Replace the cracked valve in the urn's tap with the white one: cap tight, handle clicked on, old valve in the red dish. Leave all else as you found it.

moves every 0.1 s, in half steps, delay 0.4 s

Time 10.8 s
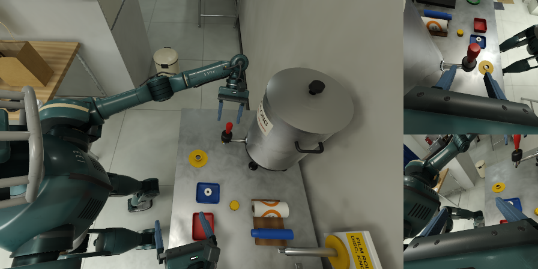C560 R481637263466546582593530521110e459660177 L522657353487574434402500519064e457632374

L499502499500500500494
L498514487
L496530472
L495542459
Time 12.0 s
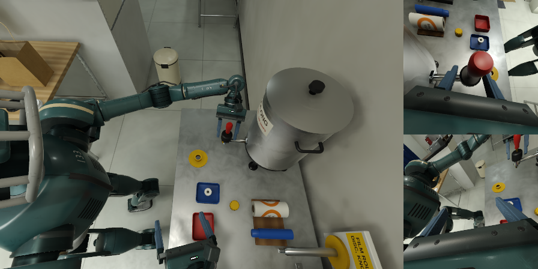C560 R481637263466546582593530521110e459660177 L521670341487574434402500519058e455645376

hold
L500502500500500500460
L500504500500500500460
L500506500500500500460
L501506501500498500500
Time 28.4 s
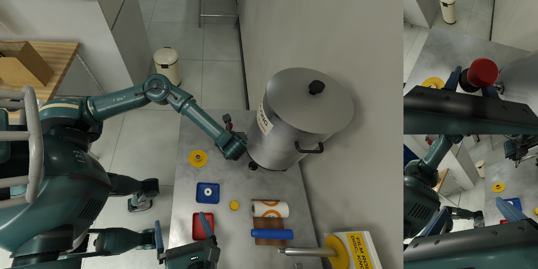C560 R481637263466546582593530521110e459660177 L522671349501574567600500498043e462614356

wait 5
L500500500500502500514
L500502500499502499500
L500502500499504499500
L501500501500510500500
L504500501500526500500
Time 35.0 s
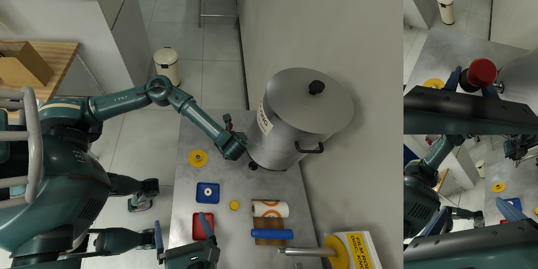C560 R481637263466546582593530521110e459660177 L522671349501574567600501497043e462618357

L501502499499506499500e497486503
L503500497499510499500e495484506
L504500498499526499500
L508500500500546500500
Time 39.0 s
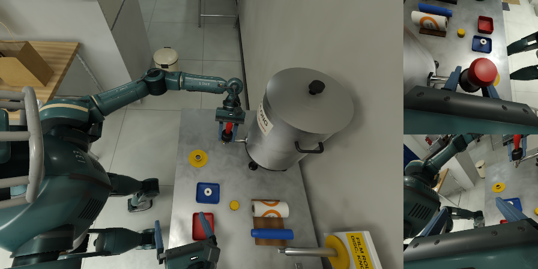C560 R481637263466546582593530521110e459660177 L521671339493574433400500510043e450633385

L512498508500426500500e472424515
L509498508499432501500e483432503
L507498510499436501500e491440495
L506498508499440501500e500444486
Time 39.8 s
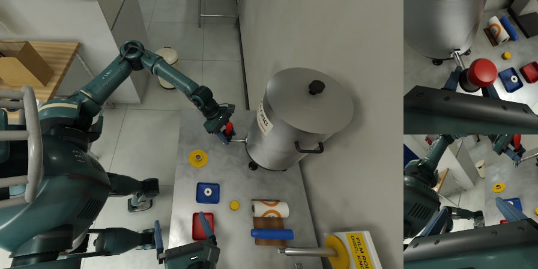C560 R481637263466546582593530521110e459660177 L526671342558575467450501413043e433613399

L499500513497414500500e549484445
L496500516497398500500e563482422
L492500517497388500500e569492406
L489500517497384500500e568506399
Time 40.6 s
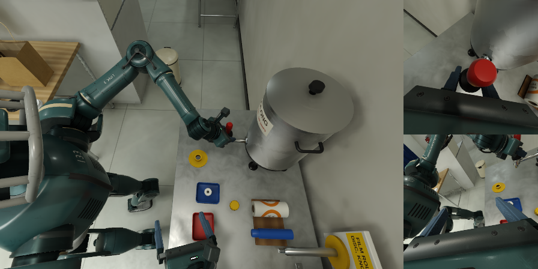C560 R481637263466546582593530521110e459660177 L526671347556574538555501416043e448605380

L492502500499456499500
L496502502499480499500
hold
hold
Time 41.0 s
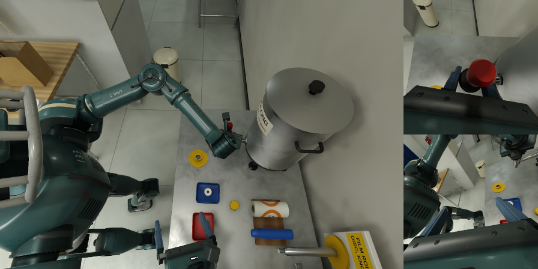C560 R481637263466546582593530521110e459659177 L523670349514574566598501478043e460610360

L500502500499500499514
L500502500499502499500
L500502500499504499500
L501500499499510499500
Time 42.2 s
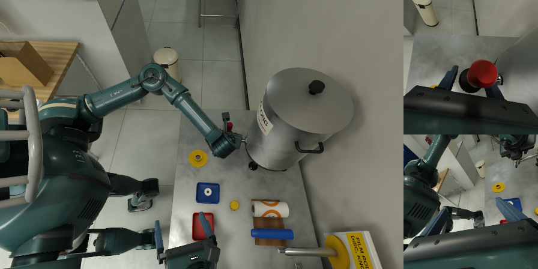C560 R481637263466546582593530521110e459659177 L523671349524574563593500464057e458608364

L502500483500596500500e441516571
L500500486500578500500e456502544
L500500486500570500500e468500528
L500500489499566499500
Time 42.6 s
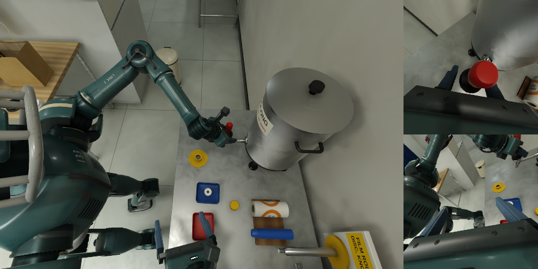C560 R481637263466546582593530521110e459660177 L526671346564575519529500404057e441606390

L498500493500560497500
L497500492501558499500e489554526
L495500490501560499500e499576521
L493502493500564500500e509584511
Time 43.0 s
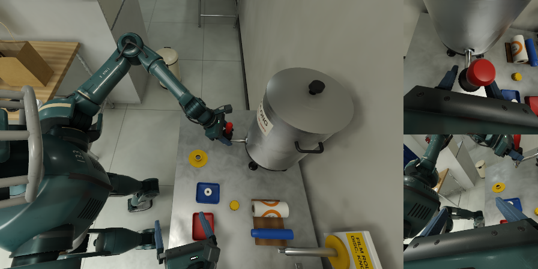C560 R481637263466546582593530521110e459660177 L526671343564575485477500403057e434607396

L491500495501572499500e520582497
L488500492501580499500e536576479
L487500490501588499500e552554456
L484500493500598500500
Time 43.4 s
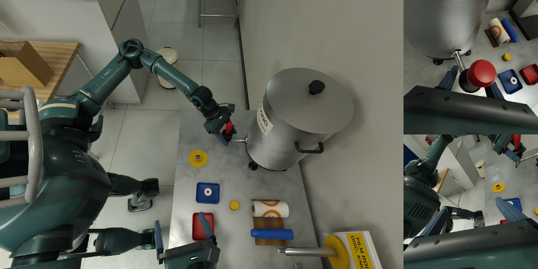C560 R481637263467546582593530521110e459660177 L526671341553575459439500421057e432617401

L483500495499590499500
L486502498500572500500
L492500500501544499500
L496498502501520499500
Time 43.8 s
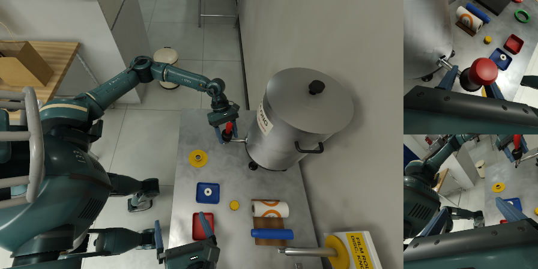C560 R481637263467546582593530521110e459660177 L523671339517575436403500474057e443633393

hold
hold
L501502501501500501460
L501502501500500500460
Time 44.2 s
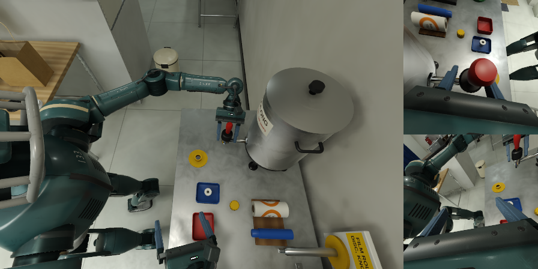C560 R481637263466546582593530521110e459660177 L521671339488574434402500518057e452633382

L501500499500498500460
L500500500500494500460
L501500499500490500490
L503498500500476500490
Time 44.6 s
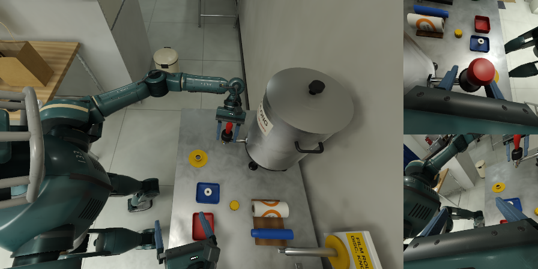C560 R481637263466546582593530521110e459660177 L521671339487574434402500519051e453633381

L508498500500458500490
L513498501501430501500
L516498504500410500500
L516498507500406500500e434472564
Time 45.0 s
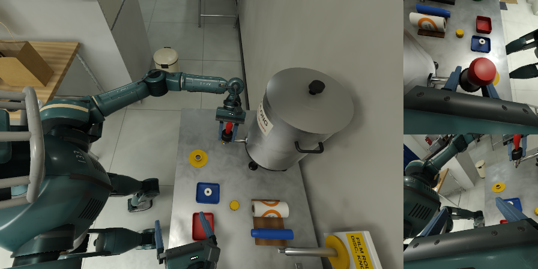C560 R481637263466546582593530521110e459660177 L521671339491574433401500514043e450634385

L514498508500412500500e452442540
L512498508500420500500e468418519
L509498508499430501500e483426503
L507498510499436501500
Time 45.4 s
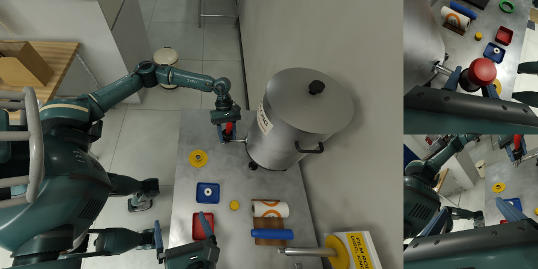C560 R481637263466546582593530521110e459660177 L523671339521574436405500469043e440634396

L506498508499438501500
L506498508499438501500e512452478
L503498508499436501500
L503498511497434500500
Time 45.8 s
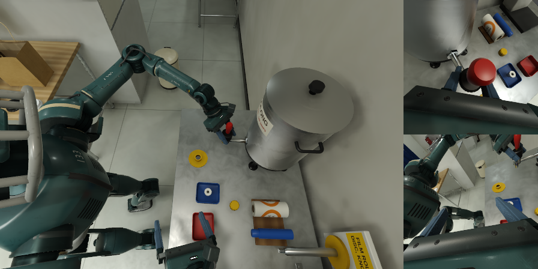C560 R481637263467546582593530521110e459660177 L525671341552575459437501422043e432620401

L502500513497422500500
L499500516499406501500e556482438
L498498517497396500500e567482417
L493498516497394500500e565490410
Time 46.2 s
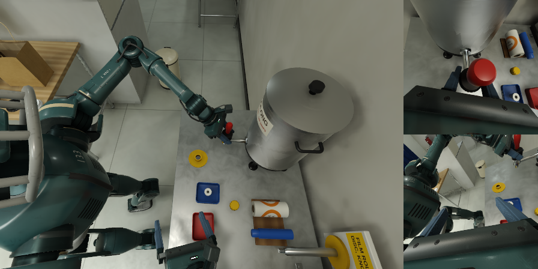C560 R481637263466546582593530521110e459660177 L526671343566574490483501401043e436610396

L491494516497394500500e561502409
L488492513497396500500e554510408
L486496509499414501500
L487498502500436500500
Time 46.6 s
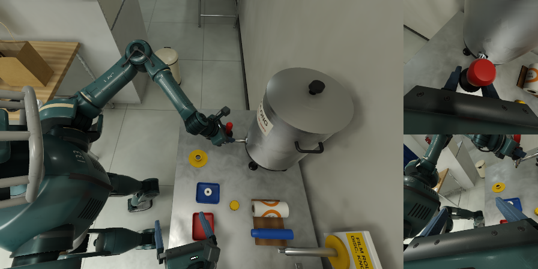C560 R481637263466546582593530521110e459660177 L526670346561574528540501408043e445607385

L493498502500464500500
hold
L499500501500498500500
hold
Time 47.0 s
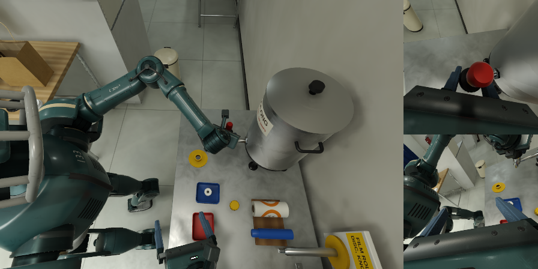C560 R481637263466546582593530521110e459660177 L524669349525574562592500462043e458610365

R500500500500500500460 L500500500
R500500500500500500460 L500492500
R500500503500500500460 L500482500
R508504521497508497460 L500474500
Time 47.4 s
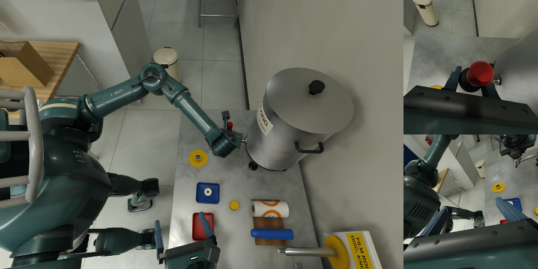C560 R481637263466546582593530521110e459660177 L523669349519574564596500472043e459610363

R518510548493518496461 L501468501
R531516578490528496500 L501468501
R538520602487536493500 L500468500
R544522616486540492500 L502478510500510500500
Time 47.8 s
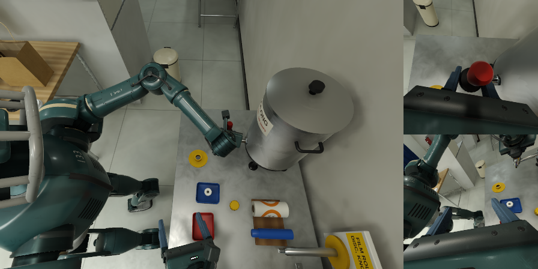C560 R481637263466546582593530521087e459660177 L523667349519574564596500472043e458610363

R549522620484544491500 L506490522500524500500
R550522622484546491500 L511498541500540500500
R550522622484546491500e551476600 L514498552500552500500
R547522619484546491500 L514498558500558500500
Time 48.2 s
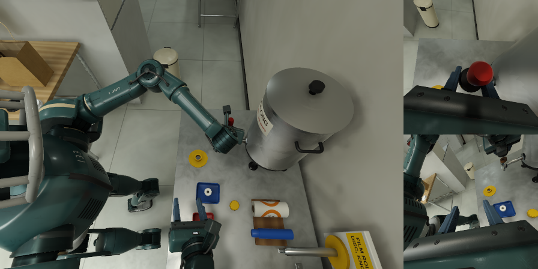C560 R488641281487554583596527498048e467657187 L523660349519574564596500472043e457606364

R547522619483546489500 L515498560500562500500
R549522615484544488500 L513498559500564500500
R547524610486542489500 L513498559500566500500e426516584
R545530589487538490500 L513498556500564500500e427516571
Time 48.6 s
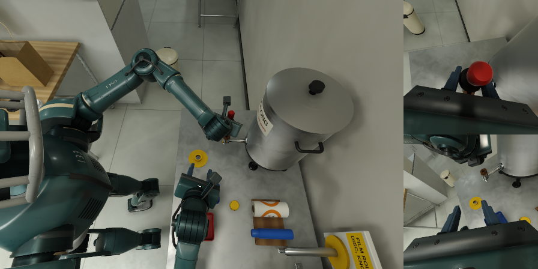C560 R497645303512563577593520469048e476653201 L525659357535574557586500448043e451604375

R543534562488534492500 L510496553500558497500
R538536538491528495500 L507498545501552499500
R529532522494518497500 L505498535500542500500
R519522509496510499500 L505498527500532500500
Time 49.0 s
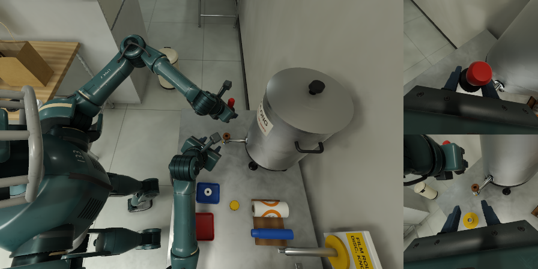C560 R507650328539569561580508440048e481645227 L528659369556575536553500415043e437607394

L503498520501524499500
L502498513501514499500
hold
hold
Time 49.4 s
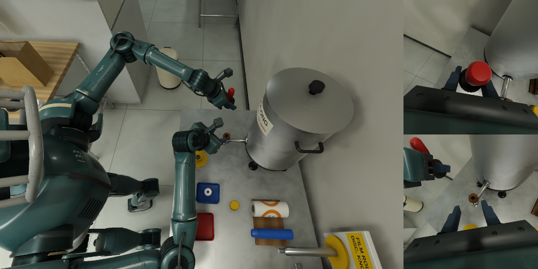C560 R514657338553571547566500425048e480643242 L529659380566574510516500401043e424612405

hold
R513516510
R526530519
R532536525
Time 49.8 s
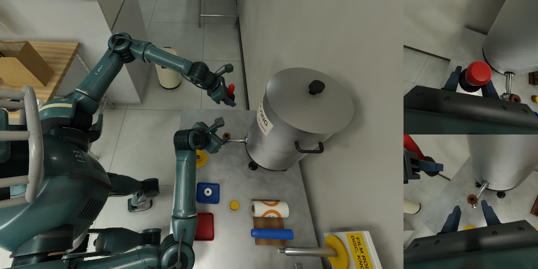C560 R515658338553571546566500425048e480643242 L530659382567574505507500400043e422613406

R530532523
R525526518
R519520512
R510510507
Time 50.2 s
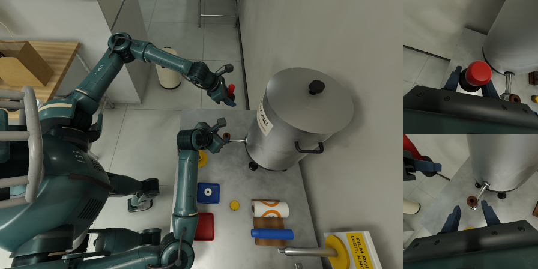C560 R517661340553571546566500425048e479644244 L530659382567574505507500400043e422613406

R503504503 L500500500
hold
hold
R501502501500500500476
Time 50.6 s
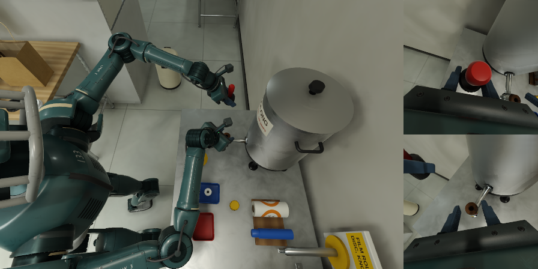C560 R523667344553571546566500425048e478646247 L530659382567574505507500400043e422613406

R503504503
R501504501
R500502500
hold
hold
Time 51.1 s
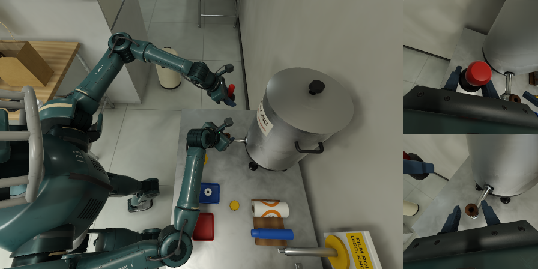C560 R523667344553571546566500425043e478646248 L530659382567574505507500400043e422613406

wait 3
R500492500
R500480500
R500470500
R500468500
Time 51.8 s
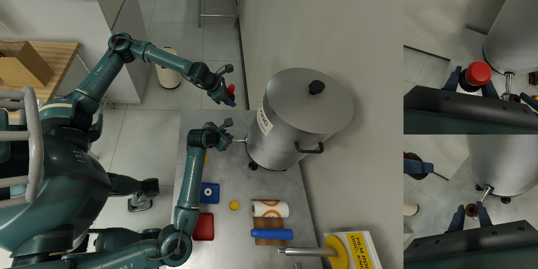C560 R523668345553571546566500425028e478646248 L530659382567574505507500400043e422613406

R500468500
R498474496500502500500
R494492478500508500500
R487512455501516499500
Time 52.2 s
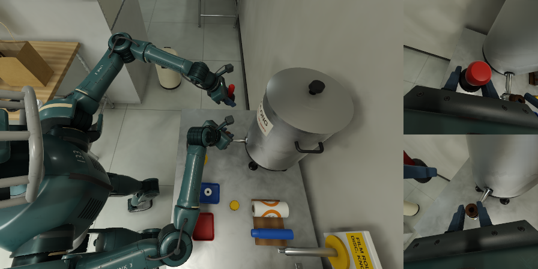C560 R523663344553571546566500425028e478643249 L530659382567574505507500400043e422613406

R481528427500524500500
R475536410500530500500
R470540398499532501500
R468544391499536501500
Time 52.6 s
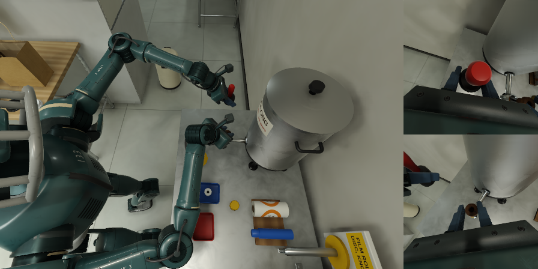C560 R522660342555571544563500422028e479642248 L530659382567574505507500400043e422613406

R470544389500536500500
R468546388500538500500e498508426
R468544388499536501500e503472423
R468544385499538501500e505448425
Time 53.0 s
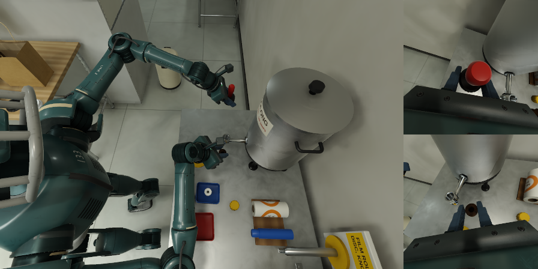C560 R516668319564571530542500409028e480650231 L530659382567574505507500400043e422613406

R465546385500538503500e499454434
R467544386499538501500e497454439
R467542392499536501500e496450449
R470538400499532501500e493458455
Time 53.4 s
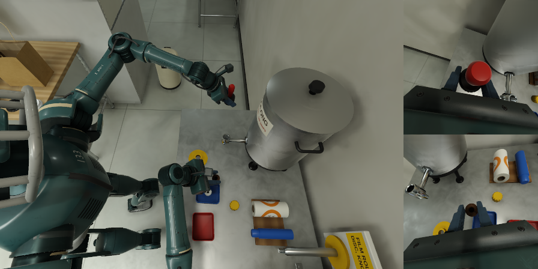C560 R511676299570570514520500402028e480650219 L530659382567574505507500400043e422613406

R473534412499528501500e492468462
R478526430499524501500e492484471
R484520447499518501500e494484483
R489516462499512501500e497480486
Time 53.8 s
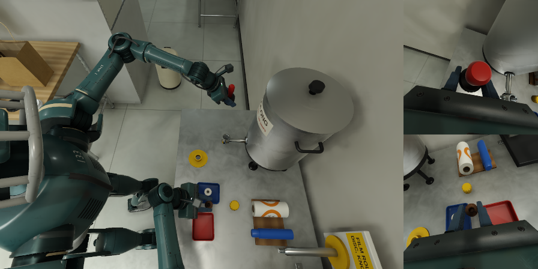C560 R504685276571570496494501400028e480640206 L530659382567574505507500400043e422613406

R494508480500506500500e498486496
hold
R500500500
hold
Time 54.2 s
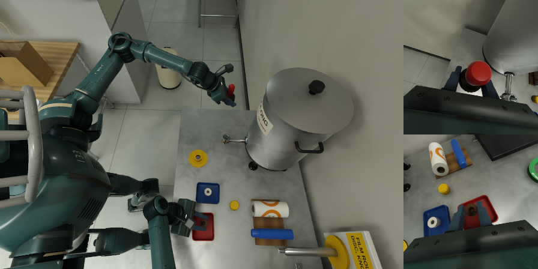C560 R500690262569570485479500402028e478635199 L530659382567574505507500400043e422613406

hold
R500504500
R500510500
R500512500
R500512500
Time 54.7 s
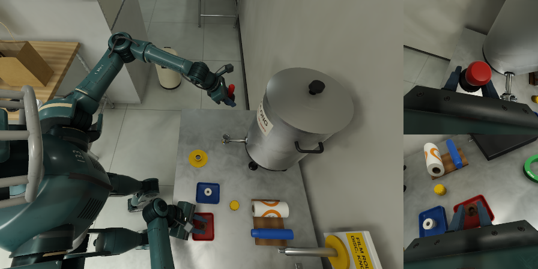C560 R499691261569570484478500403028e478633199 L530659382567574505507500400043e422613406

R500512500
R500512500
R499512501
R499512501
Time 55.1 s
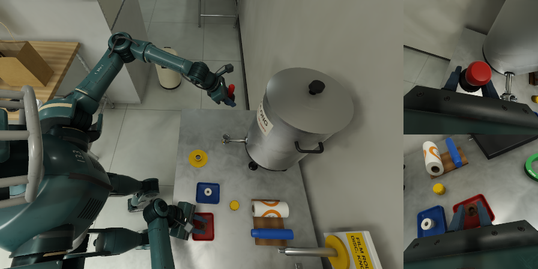C560 R499693260569570484478500403028e478634199 L530659382567574505507500400043e422613406

R500512500
R500512500
R500512500
R500512500
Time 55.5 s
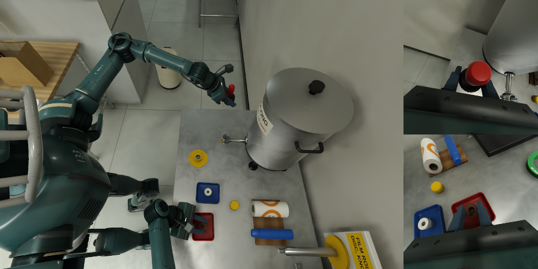C560 R499695261569570484478500403028e478636199 L530659382567574505507500400043e422613406

R501512499
R501512499
R500500500
hold
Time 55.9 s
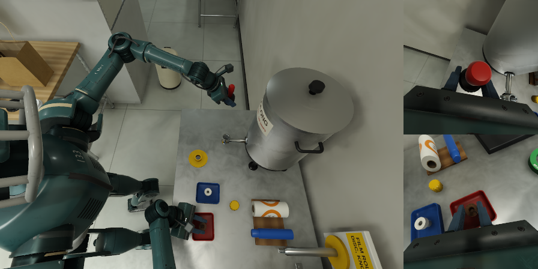C560 R499698261569570484478500403028e478637199 L530659382567574505507500400043e422613406

hold
hold
hold
hold
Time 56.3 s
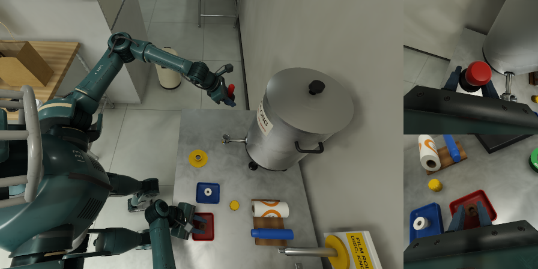C560 R499698261569570484478500403028e478638200 L530659382567574505507500400043e422613406

R500500500500500500520
hold
hold
hold
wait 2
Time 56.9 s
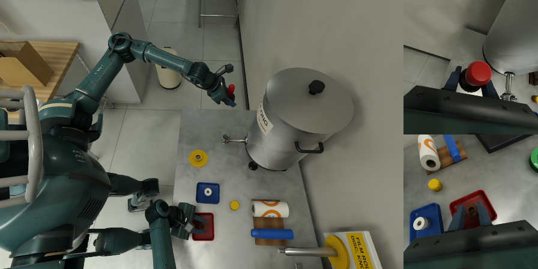C560 R499698261569570484478500403036e478638199 L530659382567574505507500400043e422613406

R500498500
R500490500
R500482500
R501474499
R499470507500496500500
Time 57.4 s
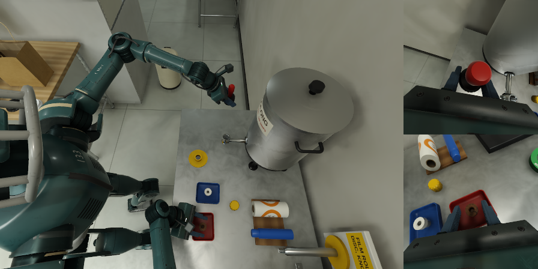C560 R499698261569570484478500403048e478638200 L530659382567574505507500400043e422613406

R497476527500484500500
R493482551500468500500
R491482574500452500500
R488482588500444500500e508474518
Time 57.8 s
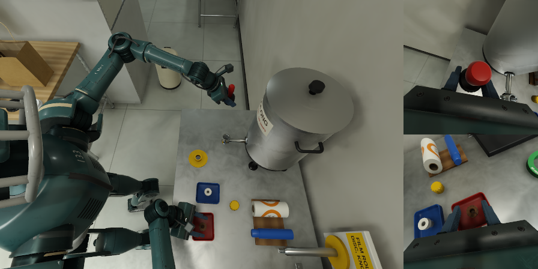C560 R499693261569571485478500402048e478636199 L530659382567574505507500400043e422613406

R487482592500440500500
R494488582500442500500
R505504559500452500500
R514516538500462500500
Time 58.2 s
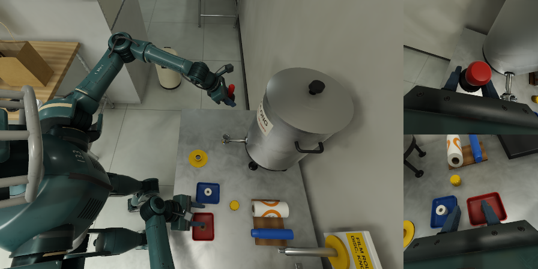C560 R497690275571571506509500400048e479632202 L530659382567574505507500400043e422613406

R516522524501472501500
R515518514501480501500
Re497498494
hold
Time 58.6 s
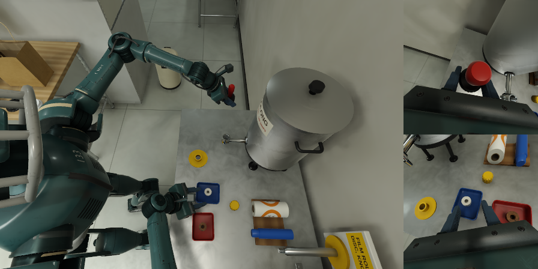C560 R498690289564571530543499410048e479630202 L530659382567574505507500400043e422613406

R500500500
R500502500500500500500
R503506503
R510514510
